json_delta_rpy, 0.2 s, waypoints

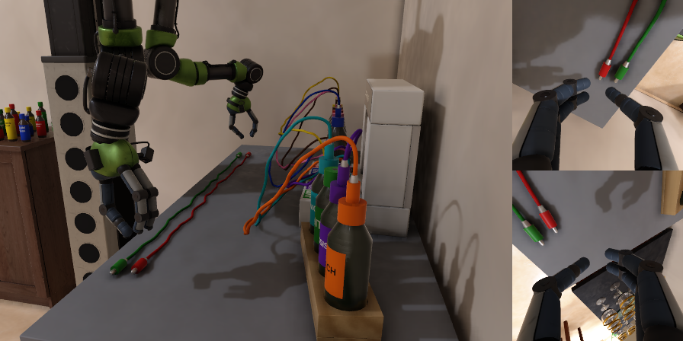R 206 -497 122, 36 -27 -89, 86 -27 43, 23, tips 0 -20 146, 12 19 146, -12 20 147. L 251 409 92, 23 12 -97, -95 -19 -25, 22, tips 0 20 146, 12 -19 147, -12 -19 147. Base. Camera 483 -1061 396, -13 95 -29, 99 13 0

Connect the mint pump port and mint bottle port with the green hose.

{"right": {"position": {"x": -33.7, "y": 25.9, "z": -38.0}, "rotation": {"roll": 4.3, "pitch": 10.9, "yaw": 6.9}, "thumb": {"thumb_x": 0.0, "thumb_y": 0.1, "thumb_z": 0.0}, "index": {"index_x": 0.0, "index_y": 0.1, "index_z": -0.1}, "middle": {"middle_x": 0.0, "middle_y": -0.3, "middle_z": -0.1}}, "left": {"position": {"x": -14.5, "y": -7.0, "z": -19.4}, "rotation": {"roll": 0.5, "pitch": 5.2, "yaw": -8.0}, "thumb": {"thumb_x": 0.0, "thumb_y": 0.2, "thumb_z": 0.6}, "index": {"index_x": 0.0, "index_y": 0.1, "index_z": 0.1}, "middle": {"middle_x": 0.0, "middle_y": 0.1, "middle_z": 0.0}}}
